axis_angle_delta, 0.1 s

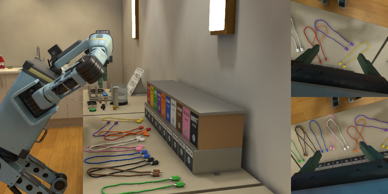R 403 -152 376, 0 0 -100, 0 100 0, 110. L 398 167 289, 0 0 -100, 0 100 0, 110. Base. Camera 295 -1692 557, 21 96 -19, 98 -21 -1

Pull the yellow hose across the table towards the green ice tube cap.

right position: 0.0 -0.1 0.0
left position: 0.0 -0.1 0.0
base: -0.4 2.4 0.2
